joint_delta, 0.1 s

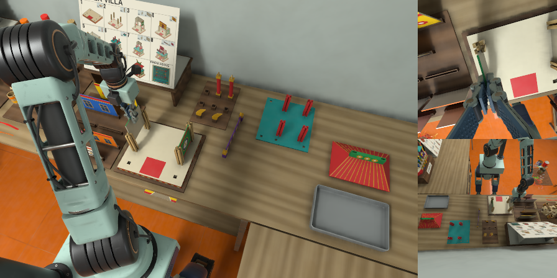R joints -33 32 -7 106 6 43 23, 456 217 947, -1 0 -100, -1 -100 0, 2. Torso joints 396. Base. Camera -15 -245 1745, 50 19 -85, 31 -95 -3

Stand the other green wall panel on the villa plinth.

R506534506508506455495498 B500500500
